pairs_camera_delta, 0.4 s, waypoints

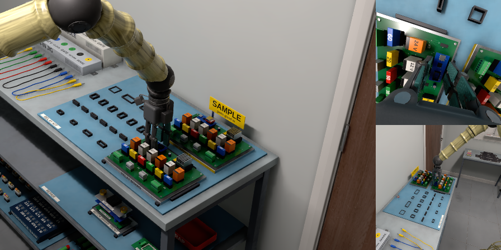R -96 50 1862, -6 83 56, 73 -35 59, 37. Base. Camera 1147, 6 -83 -56

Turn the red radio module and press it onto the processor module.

position x=+1 y=-41 z=-9 rotation rx=+0.1 ry=+2.7 rz=+2.3 | base forward=+0 left=+0 turn_left=+0.0
